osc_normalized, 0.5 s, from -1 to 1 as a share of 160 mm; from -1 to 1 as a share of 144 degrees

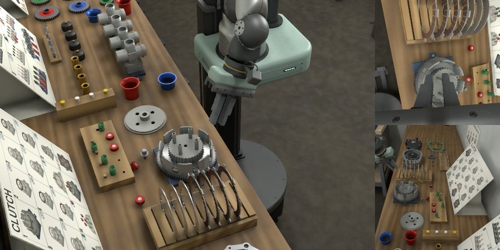R 424 -246 170, 19 -45 -87, -5 -89 45, 14. Base. Camera 1283 -608 1024, -69 23 -68, 36 93 -5

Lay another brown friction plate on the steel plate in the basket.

[0.453, -0.173, 0.025, 0.150, -0.061, 0.030, 0.75, 0.000, 0.000, 0.000]
